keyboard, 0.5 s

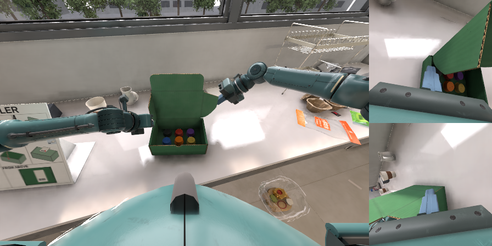R 135 352 465, -64 76 13, 77 64 6, 0. L -151 388 377, 23 72 66, 97 -24 -8, 0. Base. Head 0 46. Camera 1323, 0 72 70, 100 0 0

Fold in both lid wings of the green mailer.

R> a1 f1 s12 L> a1 f25 w9
